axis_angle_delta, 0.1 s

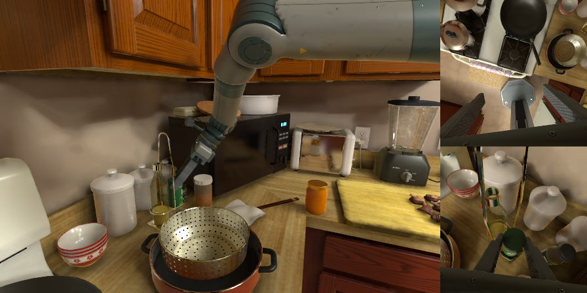R 689 -628 117, 60 2 -80, 4 -100 0, 46. L 523 -8 548, 0 0 -100, 0 -100 0, 128. Camera 579 78 421, -5 -97 -25, -100 5 0

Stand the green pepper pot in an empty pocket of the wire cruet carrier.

right position: 0.0 0.1 -2.4; rotation: 0.40 -0.92 -0.07 0.5; gripper: 4.3
left position: 0.0 0.0 0.0; rotation: -0.75 -0.66 0.04 0.1
